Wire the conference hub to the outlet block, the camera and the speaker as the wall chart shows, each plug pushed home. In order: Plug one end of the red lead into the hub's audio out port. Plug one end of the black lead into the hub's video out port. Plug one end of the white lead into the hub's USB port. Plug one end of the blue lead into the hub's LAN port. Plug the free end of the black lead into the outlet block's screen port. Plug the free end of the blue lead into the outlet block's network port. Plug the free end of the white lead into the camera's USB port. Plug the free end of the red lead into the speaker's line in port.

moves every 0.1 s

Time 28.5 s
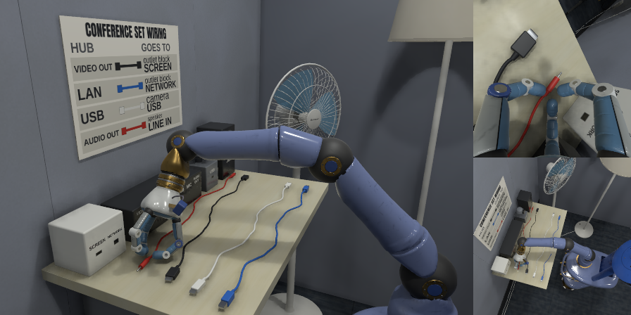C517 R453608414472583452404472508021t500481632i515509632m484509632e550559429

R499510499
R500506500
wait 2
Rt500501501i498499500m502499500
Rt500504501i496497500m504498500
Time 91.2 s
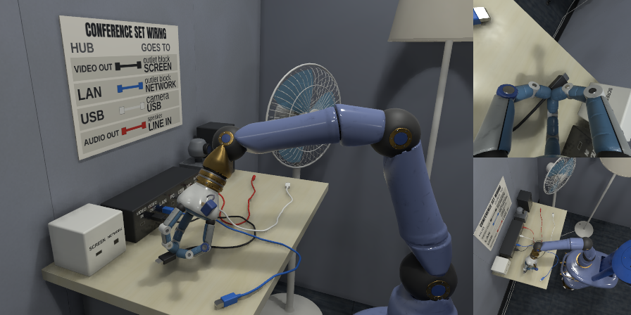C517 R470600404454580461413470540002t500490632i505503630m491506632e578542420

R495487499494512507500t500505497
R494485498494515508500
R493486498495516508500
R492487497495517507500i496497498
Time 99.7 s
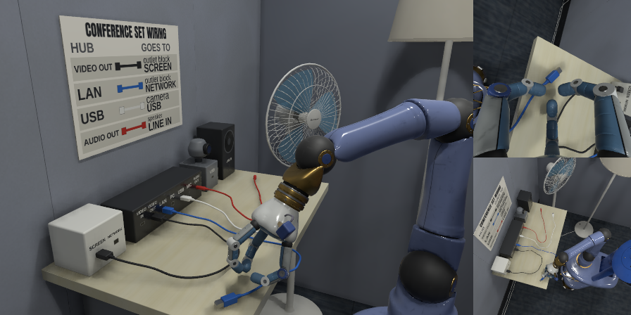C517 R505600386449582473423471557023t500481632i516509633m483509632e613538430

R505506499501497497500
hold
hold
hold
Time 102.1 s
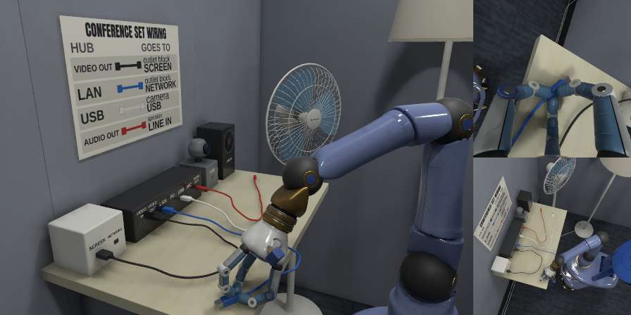C517 R501610384451583472421472555012t500489633i515508632m489507633e606537424

R499498500t500503497i494497497m505496496
R500494500
R500490500t500502499i498499499m503498498
R500487500i500500501m502498499
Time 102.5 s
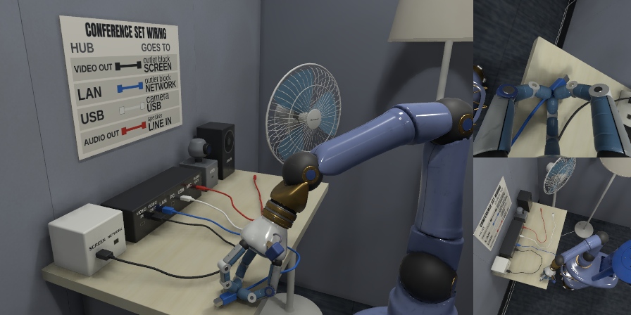C517 R501607384452583472421472555007t500490632i511506630m490506632e607537425

R500485500
R500484500
R500490500
R500496500i499500500m503498498
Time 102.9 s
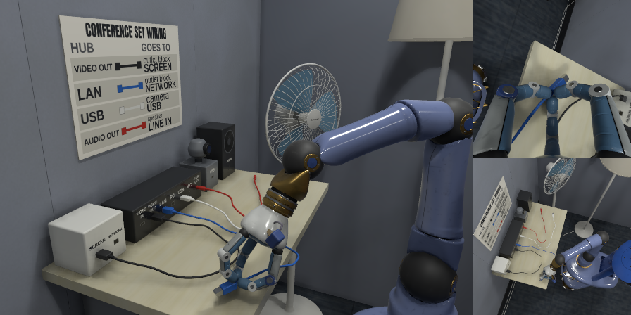C517 R501602384452583472421472555007t500490632i511506631m490506632e608537425

hold
hold
R498499501500501502500t500503499i498499499m504497498
R497497502499502504500t500505498i496498498m506496496
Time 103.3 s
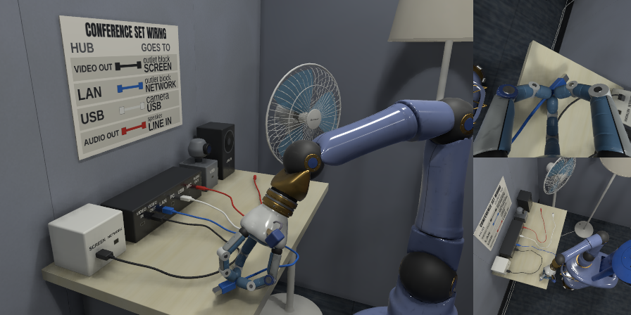C517 R500602384450582472422471556006t500490632i510506631m491506632e608537425

R494493504497505506500t500505497i496497497m507496495
R491489505495507509500t500505497i496497498m507495495
R488487507495510511500t500505497
R486486509495512513500
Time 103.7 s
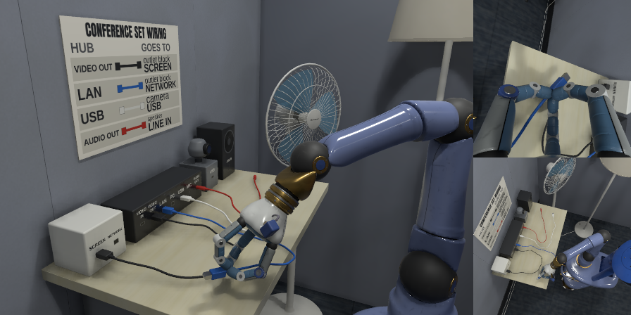C517 R495597386436573474434465566003t500491632i507504629m492507632e611538427

R483486511496514513500t500506496i498499499m507494494
R481487511496515511500t500507496i497498499m509493494
R478491511498516508500t500507495i496498498m510493493
R476494512499518506500t500508495i495497497m510492492
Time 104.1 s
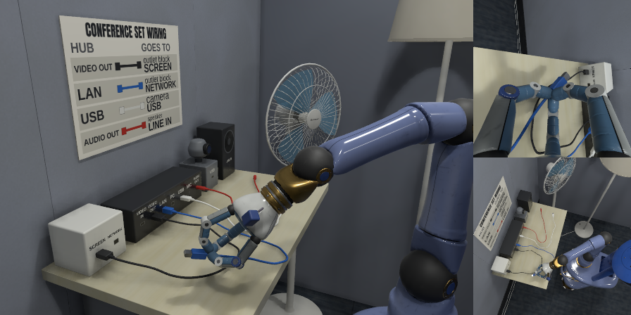C517 R486592392422562487455460580002t500491633i506504629m492507633e612537423

R474496513500519503500m510492492
R474498514500519501500
R473499515500520498500
R473499514500520496500
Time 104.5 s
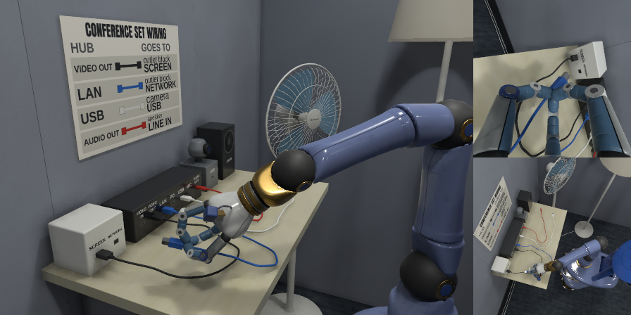C517 R475591398423563509479461590001t500492633i506504629m492507633e602537416

R473500513500519495500
R474500514499518494500
R472504515498517492500
R470509516498514492500i496498498m509493493
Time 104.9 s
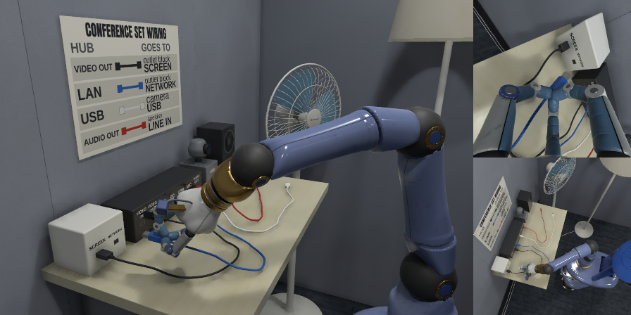C517 R464593405435571526498465594001t500492633i506504629m492507633e585540412

R468514517498510492500t500507496i497498499m508493494
R469516517498507494500t500506496i498499499e460516493
R473516515498504496500t500507495i497498498m508493493e469514495
R480512510499501498500t500508495i496497497m509492492
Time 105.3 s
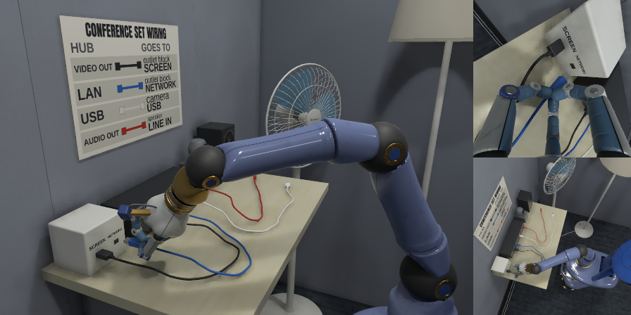C517 R452599411444578529504468595001t500492633i506504630m492507634e568546409

R487507507t500507495i497498498m508493493
R493504504
R497501501
hold
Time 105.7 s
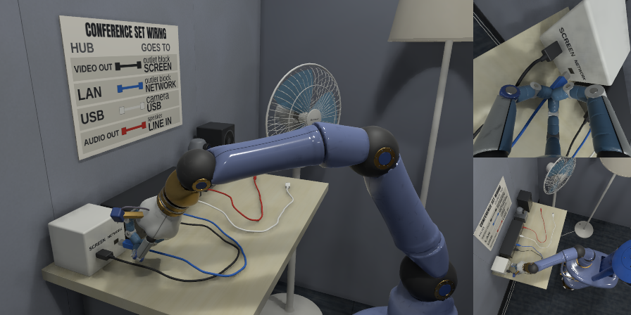C517 R449601413444578529504468595001t500492633i506504630m493507634e564548410

hold
hold
R500500501499501500500
R498500502498502499500
R497501502496504498500
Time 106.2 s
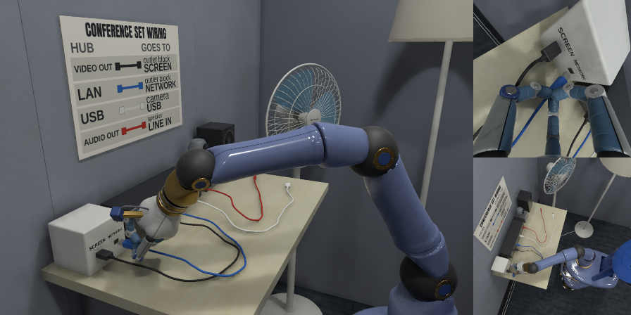C517 R449601413445578528505469595001t500492633i506504630m493507634e563549410

R496501502495505498500
R495501503495505499500
R495501503496503499500
R495500503
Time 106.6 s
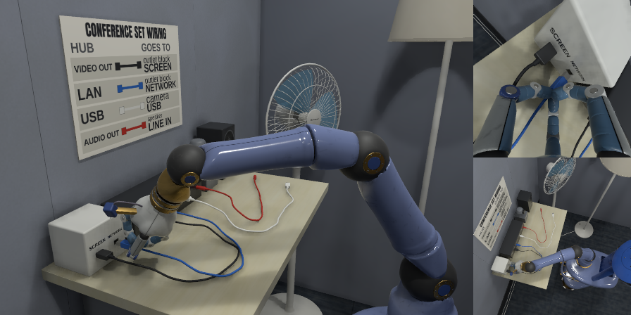C517 R447602414448581527510475596001t500492633i506504630m493507634e560551410

R494499503500501500500
R495500502
R497500501500500500500
Rt500508495i496498498m509492493
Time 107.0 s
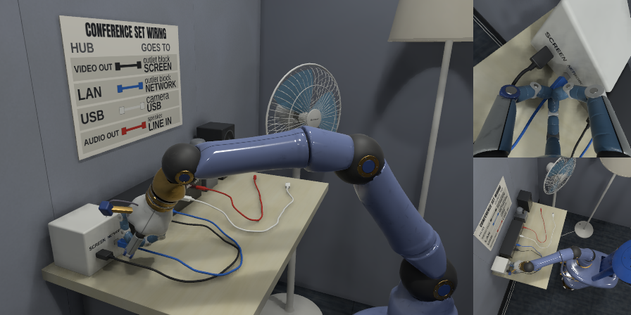C517 R445602415449582527511475596001t500492633i506504630m492507634e558552410

Rt500508494i495497497m510492492
Rt500509494i494497496m511491491
hold
R498500502
R496500503
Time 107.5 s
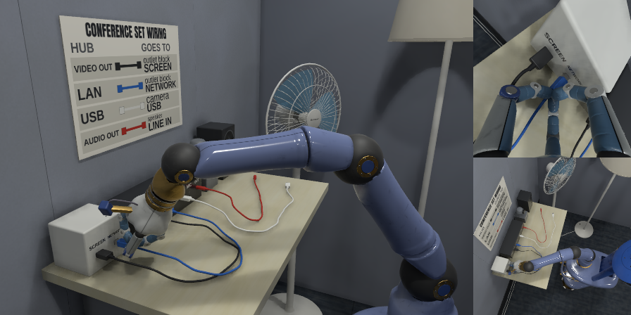C517 R445602415449582526511475596001t500492633i506504630m492507634e558552410

R494500503
R493500504
R492501505
R492500505
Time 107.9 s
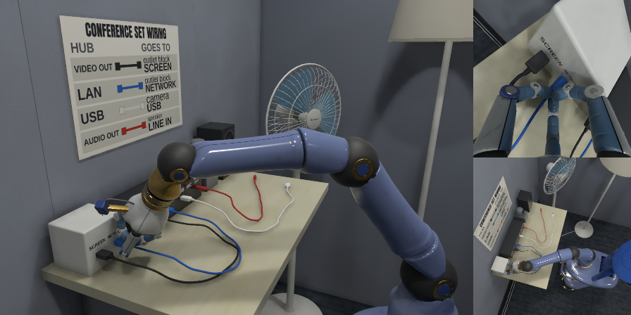C517 R443602416449582526511476596001t500492633i506504629m492507634e556554411

R494500504
R495501503
R496501502
R499501501
R502501500
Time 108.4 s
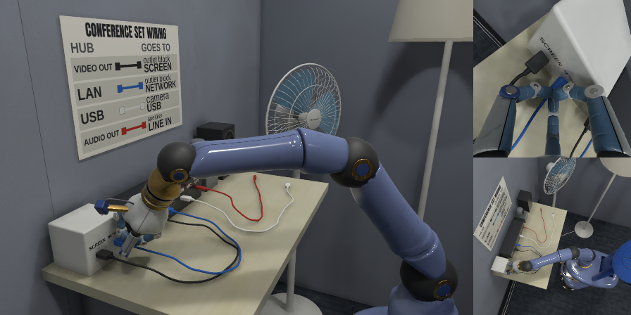C517 R443602416449582526511475596001t500492633i506504629m492507634e556554411

R502501500
R502500500t500508494i496497497m510492492
Rt500509494i495497497m511491491
Ri494496496m511491490
hold
Rt500505495i497498498m507493493
Rt500498497i503502500m499497496
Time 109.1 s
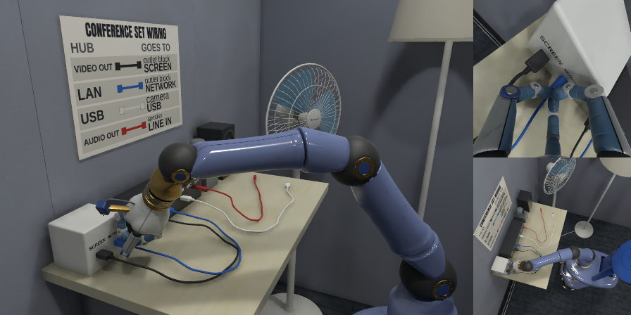C517 R443602416448581527511475596001t500492634i506504630m493507634e556553411

Rt500493499i507504502m494500498
Rt500493499i508505503m493501499
Rt500493500i507504503m494502500
Rt500498501i505503503m498502501
